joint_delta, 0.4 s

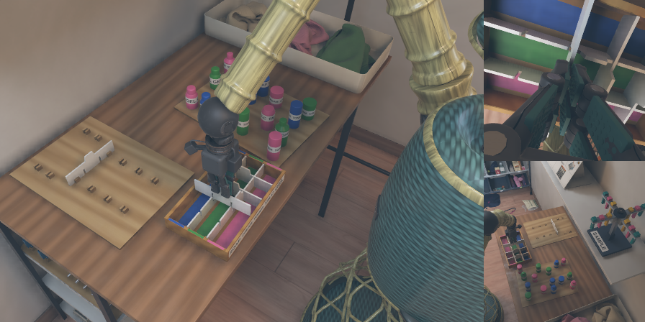R joints 150 1 33 118 -25 -41 63, 572 34 900, -4 1 -100, -25 -97 0, 3. Torso joints 498. Camera 362 663 1726, 17 -65 -74, -96 -29 3

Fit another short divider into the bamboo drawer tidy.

R508472487520487553518497
